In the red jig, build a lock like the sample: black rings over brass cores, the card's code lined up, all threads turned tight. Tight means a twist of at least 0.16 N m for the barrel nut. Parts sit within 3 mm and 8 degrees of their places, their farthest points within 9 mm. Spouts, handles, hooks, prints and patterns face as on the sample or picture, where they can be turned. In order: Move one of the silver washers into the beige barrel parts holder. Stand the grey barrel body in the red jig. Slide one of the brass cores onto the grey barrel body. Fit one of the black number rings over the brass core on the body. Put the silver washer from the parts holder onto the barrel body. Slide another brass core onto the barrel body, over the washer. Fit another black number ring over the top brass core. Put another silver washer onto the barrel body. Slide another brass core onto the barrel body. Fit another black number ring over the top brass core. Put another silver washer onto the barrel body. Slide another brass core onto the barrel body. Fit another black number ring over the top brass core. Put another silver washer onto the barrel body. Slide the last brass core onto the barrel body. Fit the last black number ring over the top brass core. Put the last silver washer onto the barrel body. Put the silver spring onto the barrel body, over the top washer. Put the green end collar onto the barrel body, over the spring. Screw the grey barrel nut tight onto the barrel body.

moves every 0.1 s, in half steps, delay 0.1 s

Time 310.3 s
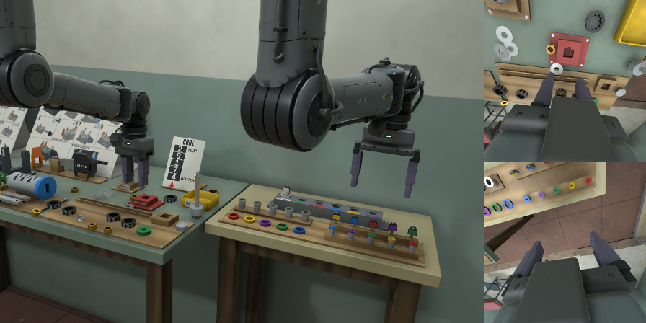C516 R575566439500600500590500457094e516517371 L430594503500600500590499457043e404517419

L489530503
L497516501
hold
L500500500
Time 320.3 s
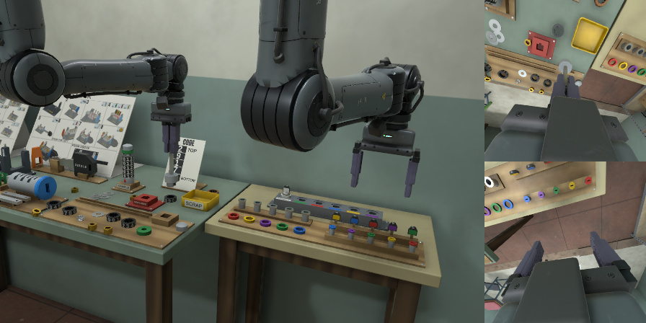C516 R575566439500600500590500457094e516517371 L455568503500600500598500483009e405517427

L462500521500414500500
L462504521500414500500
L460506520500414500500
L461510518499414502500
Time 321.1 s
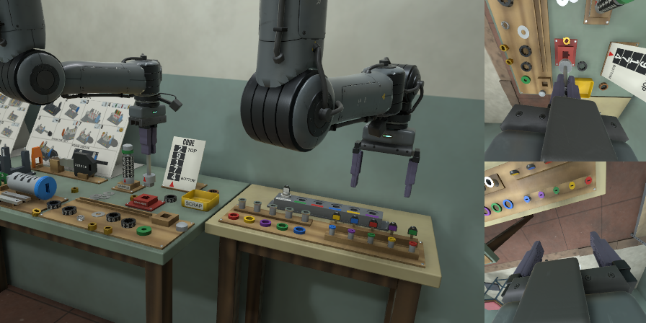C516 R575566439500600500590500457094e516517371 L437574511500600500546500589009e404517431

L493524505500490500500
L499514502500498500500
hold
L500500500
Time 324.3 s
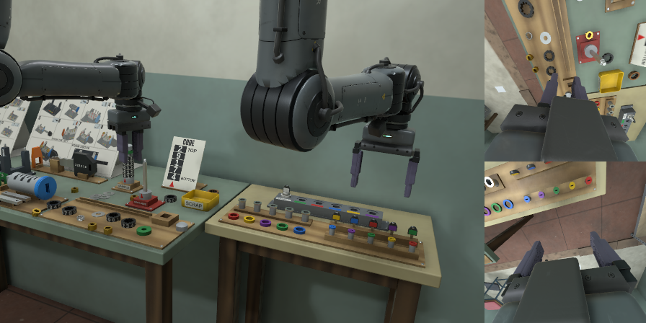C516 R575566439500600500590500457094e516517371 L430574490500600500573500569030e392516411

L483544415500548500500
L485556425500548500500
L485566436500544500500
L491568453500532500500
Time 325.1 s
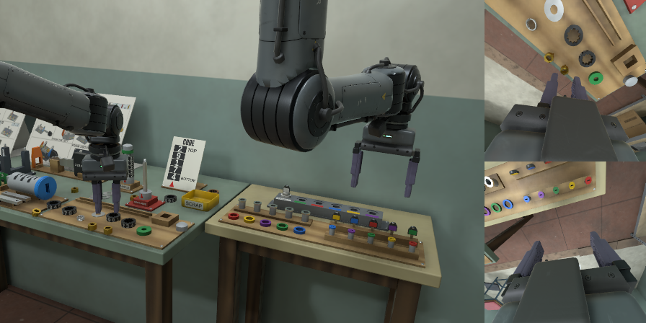C516 R575566439500600500590500457094e516517371 L425597463500600500598500519030e397508385

hold
hold
hold
hold
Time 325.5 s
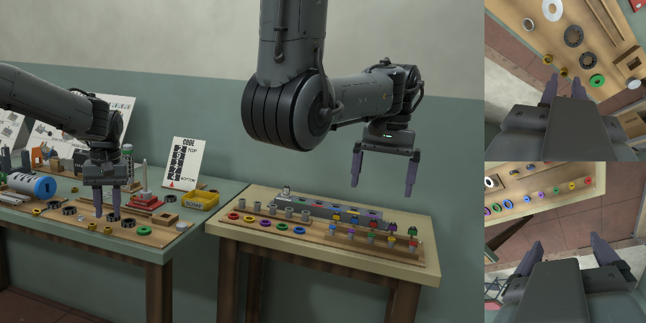C516 R575566439500600500590500457094e516517371 L425599463500600500598500519030e399508385

hold
L498512499
L498522499500498500500
L499530497
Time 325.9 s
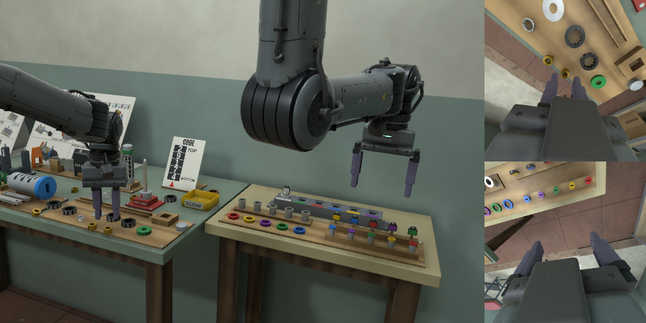C516 R575566439500600500590500457094e516517371 L424601463500600500598500520030e399509385

L499534497500498500500
L500528500
L499518502
hold
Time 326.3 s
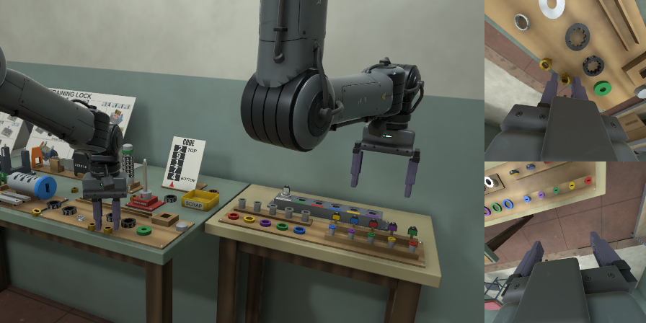C516 R575566439500600500590500457094e516517371 L425607463500600500598500521030e402509387

hold
L500500500500500500470
hold
hold
hold
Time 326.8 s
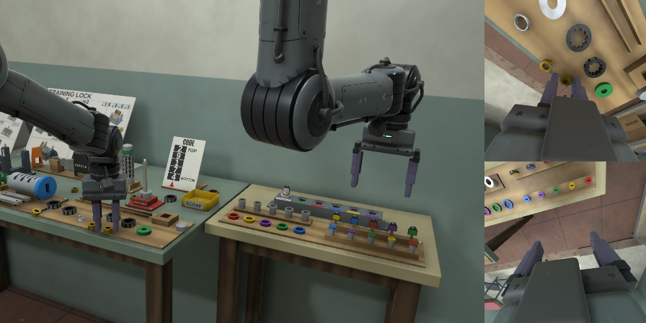C516 R575566439500600500590500457094e516517371 L424608463500600500598500521024e403510387

hold
hold
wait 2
L500484500
L501466503
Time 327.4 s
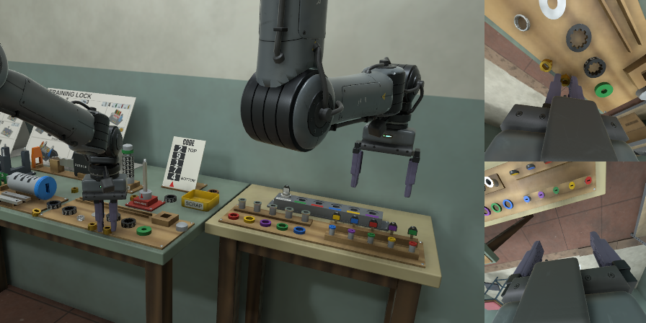C516 R575566439500600500590500457094e516517371 L424608463500600500598500521019e403510387

L503444515500506500500
L507426530500514500500
L511422548500522500500
L514426561498530499500
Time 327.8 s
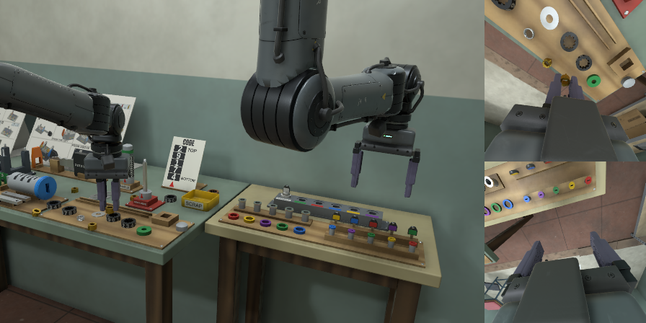C516 R575566439500600500590500457094e516517371 L425594468500600501599500513019e397509387

L517434572498532499500
L519442577500532500500
L519448582500532500500
L518454583500532500500
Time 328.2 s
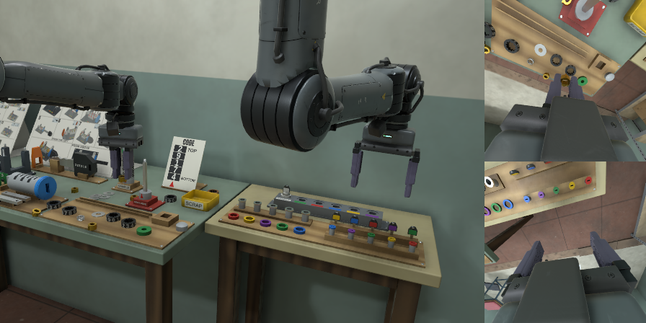C516 R575566439500600500590500457094e516517371 L429580484500600500599500489019e394513399

L520460584500532500500
L520464584500530500500
L517472576500522500500
L515482564500512500500
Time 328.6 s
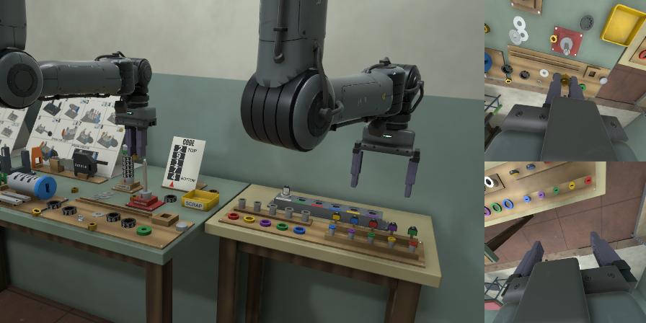C516 R575566439500600500590500457094e516517371 L433571503500600500594500466019e400517416

L510492546502506501500
L508496529
L503500513
L500500504
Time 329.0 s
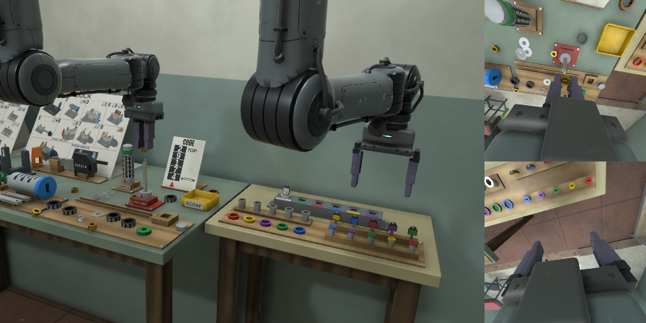C516 R575566439500600500590500457094e516517371 L436569512500600500593501462019e404517426

hold
hold
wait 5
L500512500498498499500
L499524502
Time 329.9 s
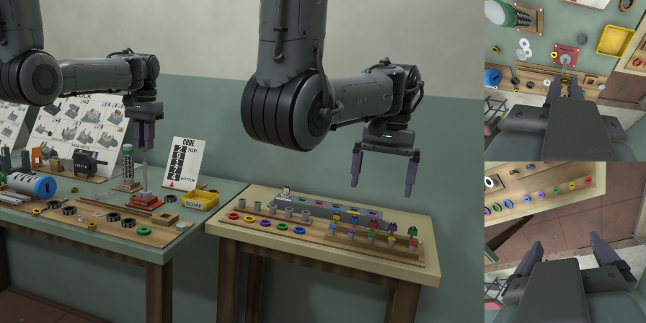C516 R575566439500600500590500457094e516517371 L435569512500600501593501462019e404517427

L499526502
L500524500
L501518498
L500514500
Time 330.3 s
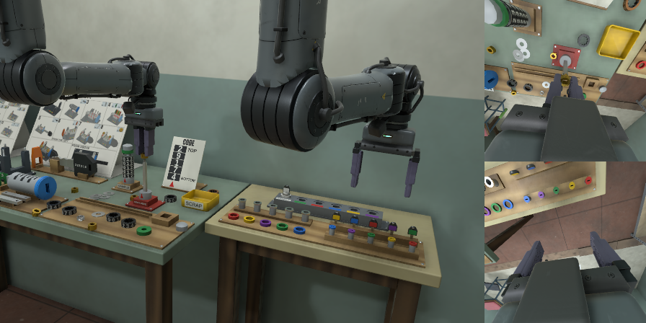C516 R575566439500600500590500457094e516517371 L435575512500600500593500463019e405517427

L500510500
L500506500
L500504500
L500504500
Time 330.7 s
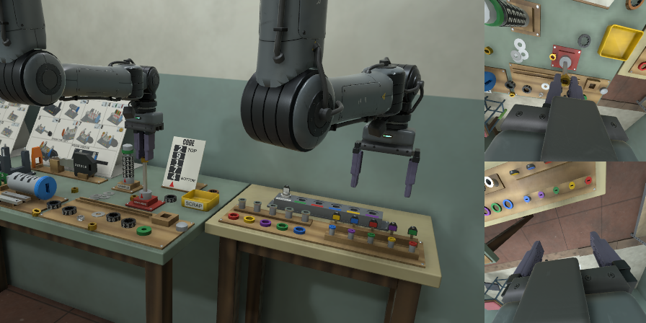C516 R575566439500600500590500457094e516517371 L435577512500600500593500463019e405517427

L500504500
L500504500
L500504500
hold
hold
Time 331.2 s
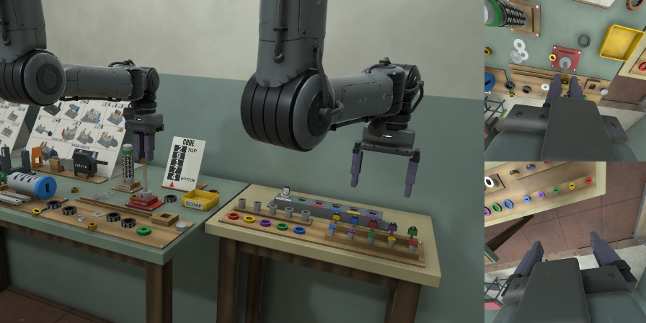C516 R575566439500600500590500457094e516517371 L435578512500600500593500463019e405517427

L500498500
L500492500
L500496500
L498504499
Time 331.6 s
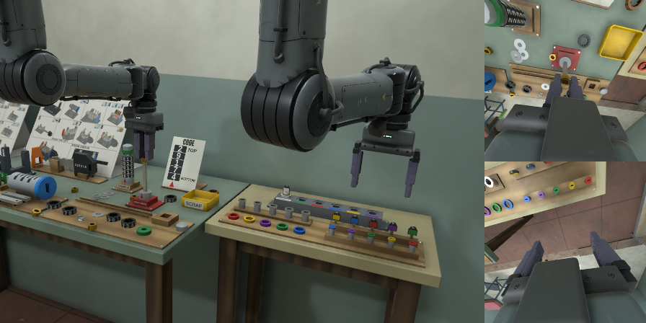C516 R575566439500600500590500457094e516517371 L435577512500600500593500463019e405517427

L500508500
L500506500
hold
hold
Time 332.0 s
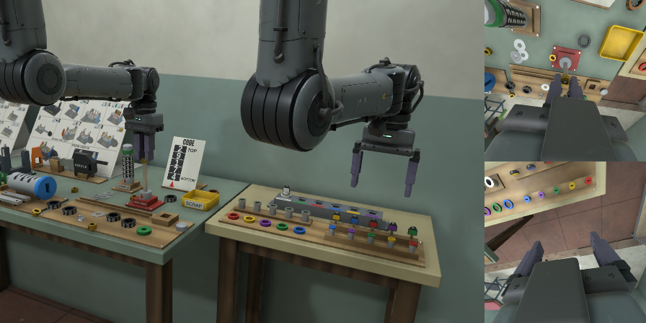C516 R575566439500600500590500457094e516517371 L435578512500600500593500463019e406517427

L501496498
L501492498
L500496500
L500504500
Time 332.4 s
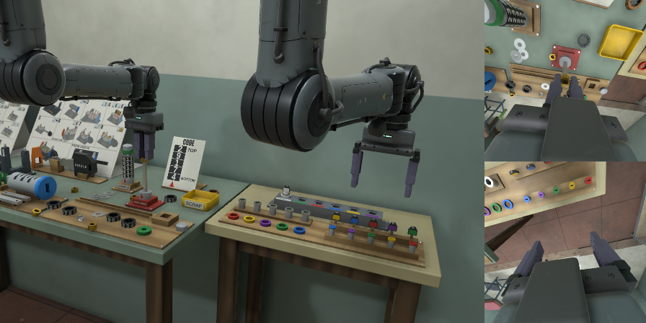C516 R575566439500600500590500457094e516517371 L435577512500600500593500463019e405517427

L500508500
L500506500
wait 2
L500492500
L500482500
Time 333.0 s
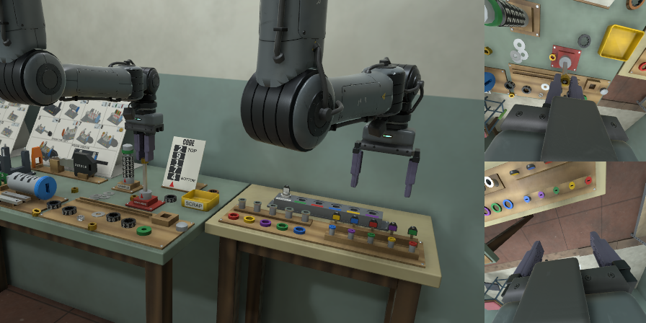C516 R575566439500600500590500457094e516517371 L435578512500600500593500463019e405517427

L500478500
L500480500
hold
L500496500
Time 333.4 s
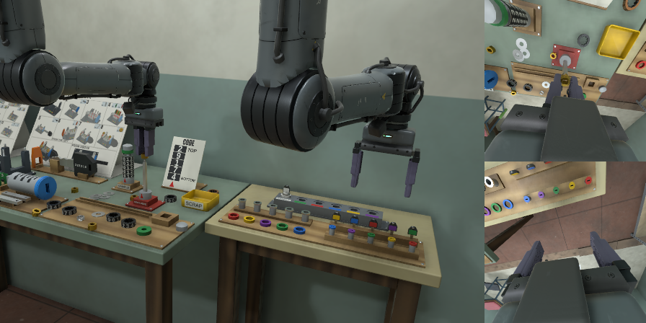C516 R575566439500600500590500457094e516517371 L435574512500600500593500463019e405517427

hold
hold
hold
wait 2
L500508500
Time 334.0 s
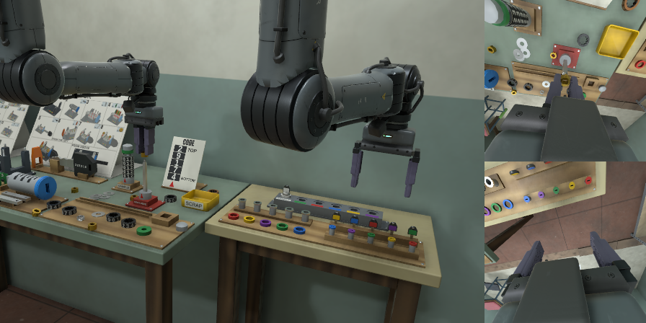C516 R575566439500600500590500457094e516517371 L435573512500600500593500463019e405517427

L499514502
L499514502
L500512500
L501510498
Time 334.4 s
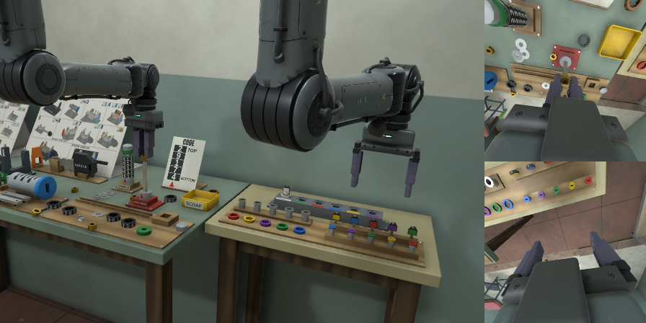C516 R575566439500600500590500457094e516517371 L435576512500600500593500463019e405517427

L500508500
L502506501
L502504501
L500504500
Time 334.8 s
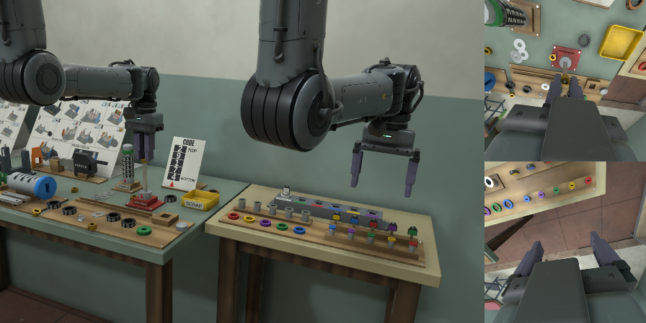C516 R575566439500600500590500457094e516517371 L435578512500600500593500463019e405517427

L498504499
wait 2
L498496499
L498492499
L500496500
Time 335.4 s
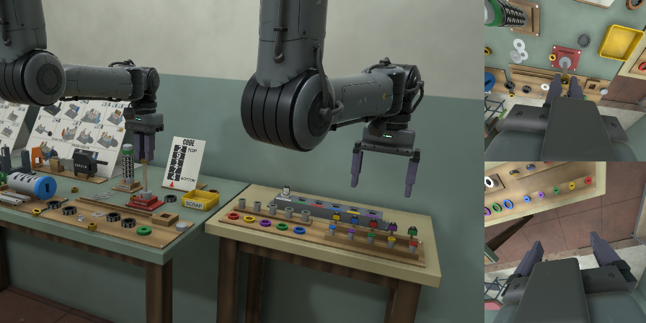C516 R575566439500600500590500457094e516517371 L435577512500600500593500463019e405517427

L500504500
L500508500
L500506500
hold
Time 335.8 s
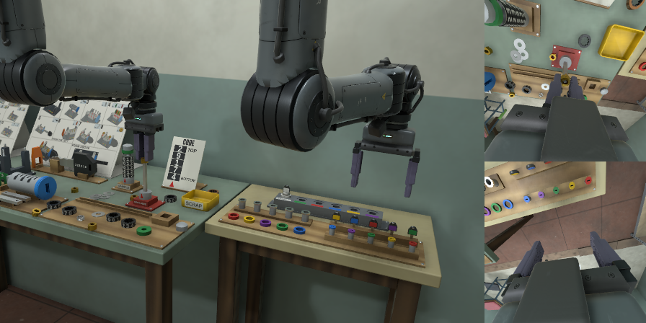C516 R575566439500600500590500457094e516517371 L435578512500600500593500463019e405517427

hold
L500496500
L500490500
L500496500
L500506500
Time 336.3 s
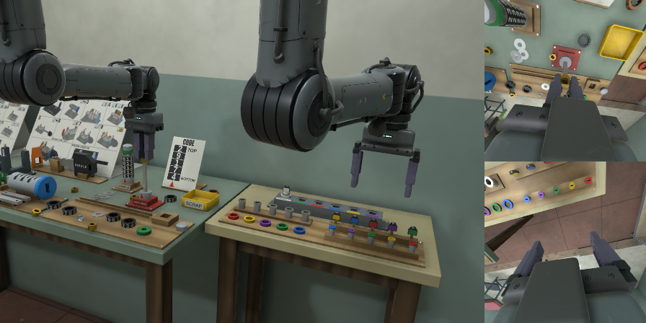C516 R575566439500600500590500457094e516517371 L435577512500600500593500463019e405517427

L500508500
L500504500
L500502500
hold
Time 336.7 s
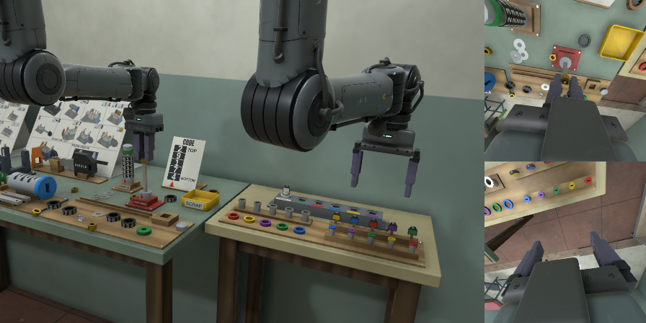C516 R575566439500600500590500457094e516517371 L435578512500600500593500463019e405517427

hold
L500516500
L500534500
L500548500
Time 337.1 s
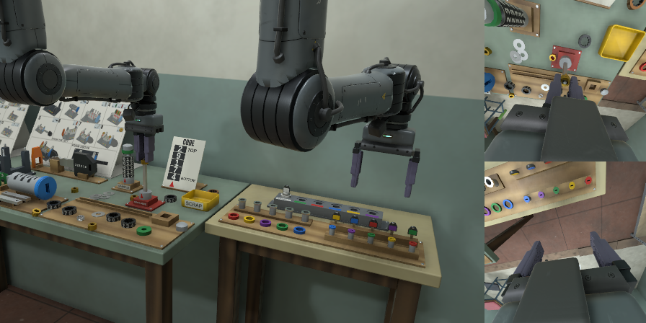C516 R575566439500600500590500457094e516517371 L435580512500600500593500463019e406517427

L500556500
L500558500
L500554500
L500540500
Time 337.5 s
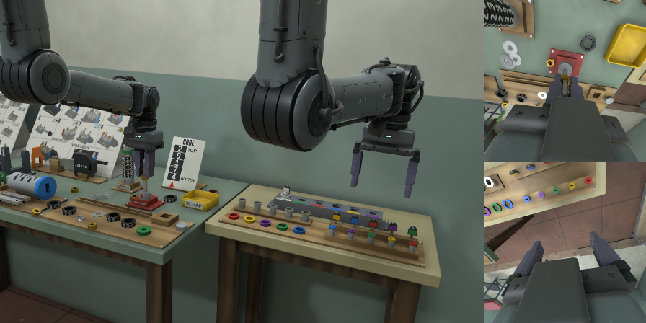C516 R575566439500600500590500457094e516517371 L435592512500600499593500463019e407517428

L500526500502500501510
L500512500502500501509
hold
L500500500
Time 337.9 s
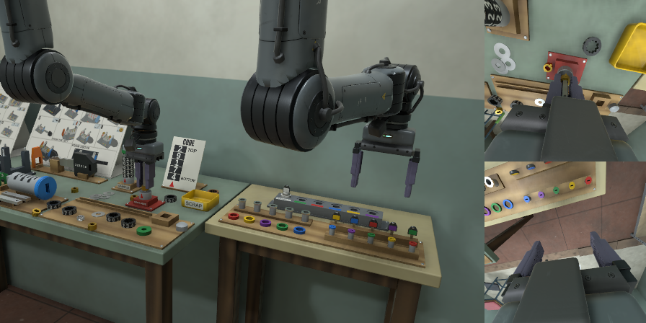C516 R575566439500600500590500457094e516517371 L435598512500600500593500463019e408517430

hold
hold
hold
hold
L500484500500500500517
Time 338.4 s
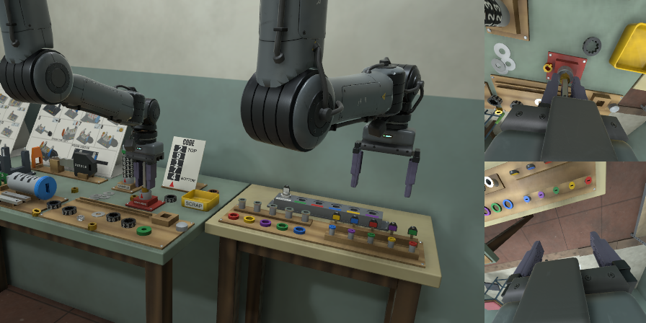C516 R575566439500600500590500457094e516517371 L435598512500600500593501463028e408517430

L500462500
L500436500498498499500
L500416500498496499500
L499410502500492500500
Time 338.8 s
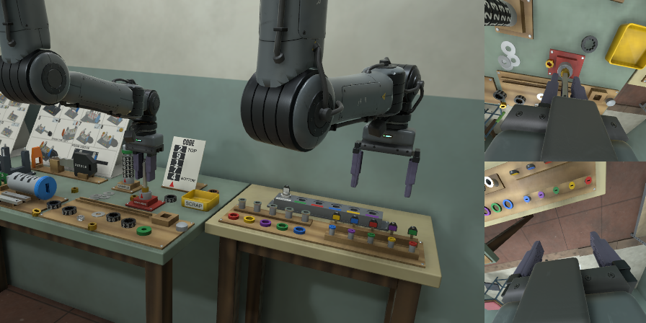C516 R575566439500600500590500457094e516517371 L435590512500600500593500464028e407517428

L494416499500488500500
L477440493500488500500
L453466487500488500500
L427486481498486499500
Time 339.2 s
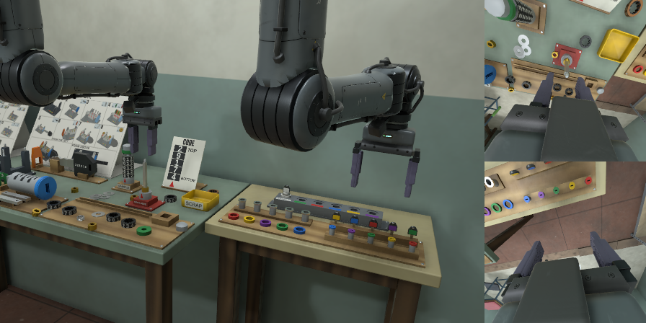C516 R575566439500600500590500457094e516517371 L433572512500600501596500471045e404517425

L410498479500486500500
L403510475499484502500
L403518475499482502500
L406524477500484500500
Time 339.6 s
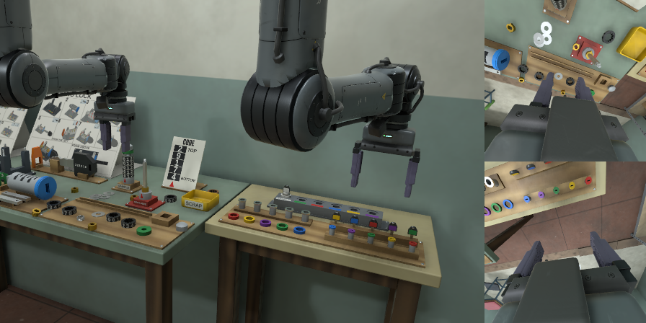C516 R575566439500600500590500457094e515517371 L414571507500600500598500482045e402517417

L406528477500484500500
L409536476500484500500
L413546478499484502500
L421556482499484502500
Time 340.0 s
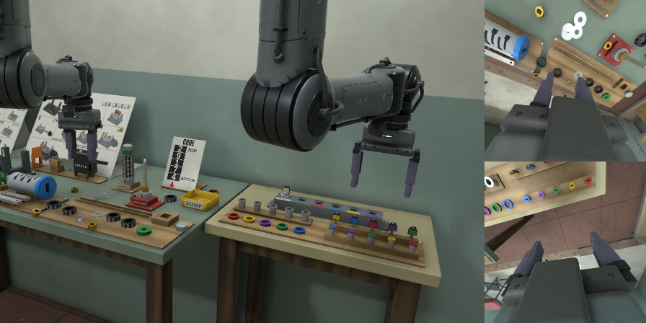C516 R575566439500600500590500457094e515517371 L393578501501600500600499494045e406516412

L431564485502486501500
L450568488502492501500
L471564492499496502500
L486548497
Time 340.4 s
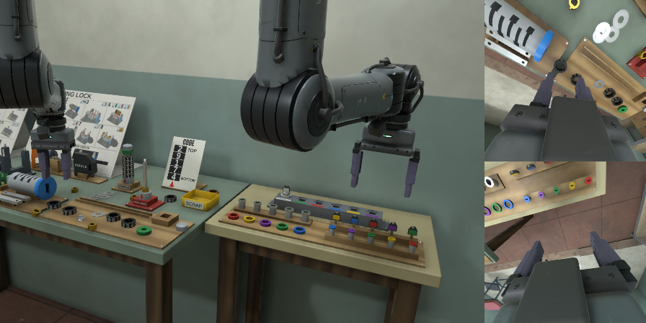C516 R575566439500600500590500457094e516517371 L378592498501600500600499504045e408517414

L494530499
L500516500
hold
hold
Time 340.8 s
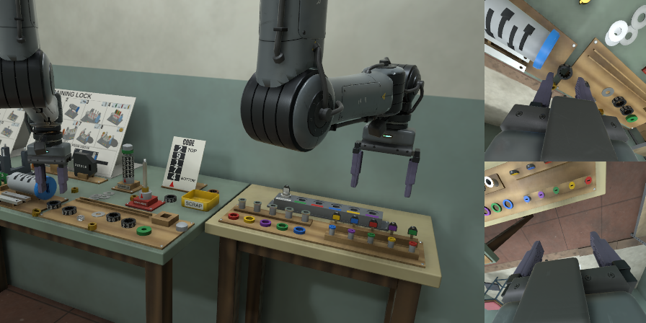C516 R575566439500600500590500457094e516517371 L376599497500600500600500505045e407517417

hold
L500500500
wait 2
L498510499500498500500
L498522499
L498532499
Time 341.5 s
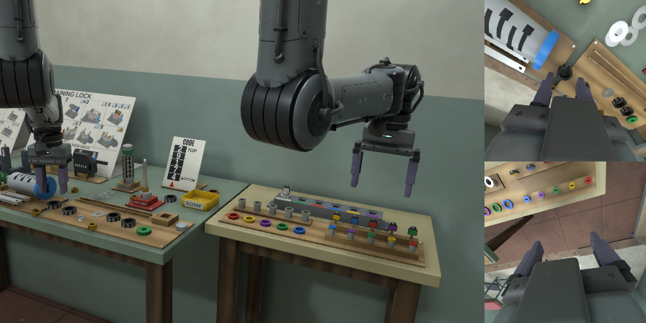C516 R575566439500600500590500457094e516517371 L376600497500600500600500505045e407517417

L500534500
L501528498
L499518497
L498508499
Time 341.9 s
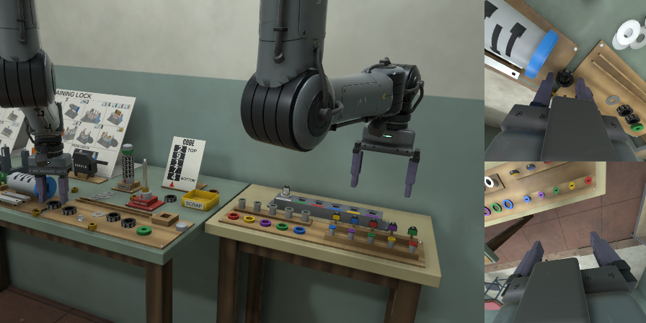C516 R575566439500600500590500457094e516517371 L376607497500600500600500506045e407517419

L499502502
hold
L500500500502500501460
L500500500500500500460
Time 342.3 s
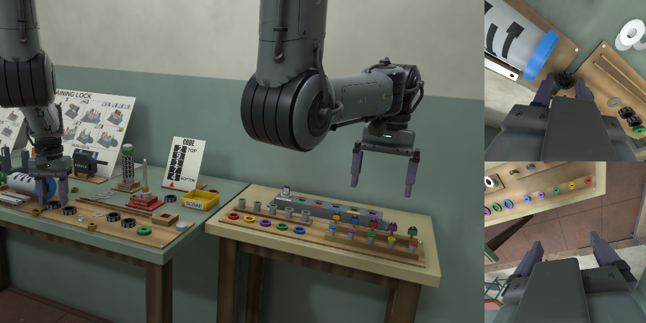C516 R575566439500600500590500457094e516517371 L376608497500600500600500506045e407517420

L501500498500500500460
hold
hold
L500500500500500500463
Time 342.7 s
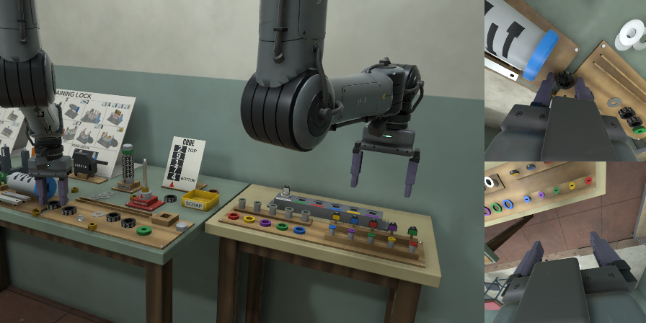C516 R575566439500600500590500457094e516517371 L376608497500600500600500506037e407517419

hold
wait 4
L500484500
L504466502500502500500
L516444504500508500500
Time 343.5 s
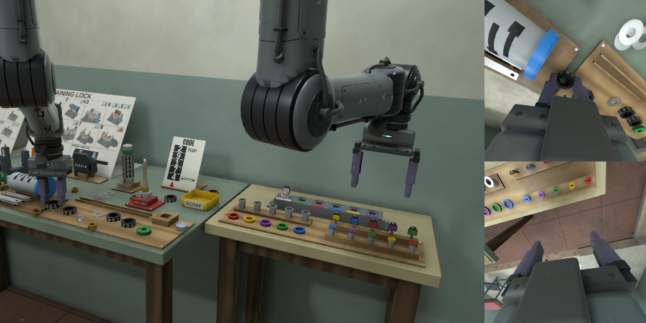C516 R575566439500600500590500457094e516517371 L376607497500600501600500506034e407517419

L530428507498516499500
L546426510498528499500
L560430515500540500500
L570440518500546500500
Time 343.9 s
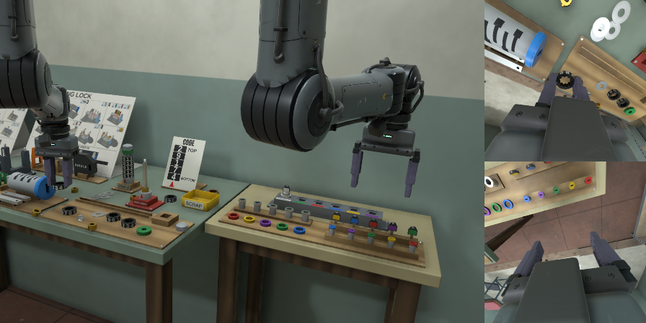C516 R575566439500600500590500457094e516517371 L383592498500600500600500493034e407517413

L577448521501546498500
L581454521499546497500
L584460520498546499500
L585466523500546500500
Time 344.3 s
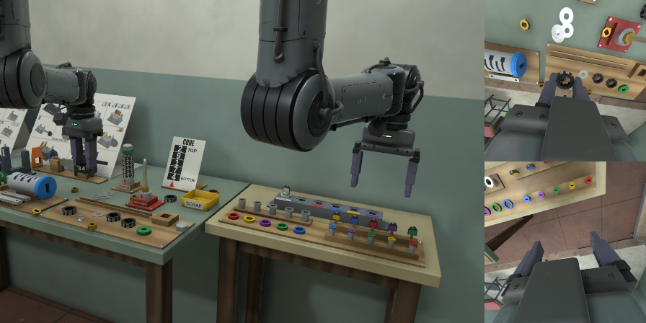C516 R575566439500600500590500457094e516517371 L399580503500600500591500459034e405517412

L587470524500546500500
L589476523500544500500
L587482522500540500500
L579490520501530498500
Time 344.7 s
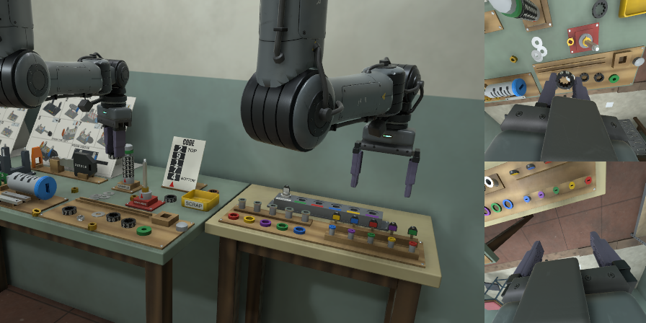C516 R575566439500600500590500457094e516517371 L419573508499600500571501430034e403517418

L565496518499516497500
L546502510498508499500
L529502508
L513502505
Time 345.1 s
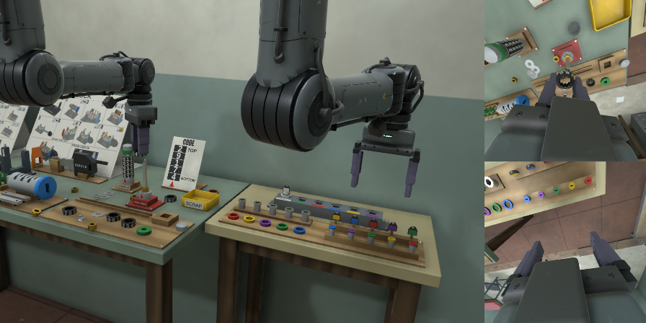C516 R575566439500600500590500457094e516517371 L433572512500600500559500419034e406517425

hold
hold
L501500498
hold
hold
